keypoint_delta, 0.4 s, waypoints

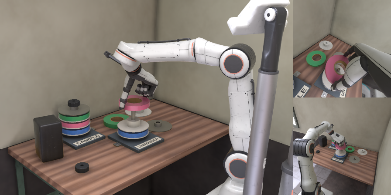R -38 574 1538, -17 97 16, 65 -1 76, 89, tips 22 -9 176, 22 139 178, 9 64 89, -14 60 80, -31 59 73. Base. Camera 757, 1 34 94, 100 -2 0

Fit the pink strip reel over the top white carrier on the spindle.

R499554502509500510489501488t501521503i501480503m500500500r500500500l501500500 B500500500
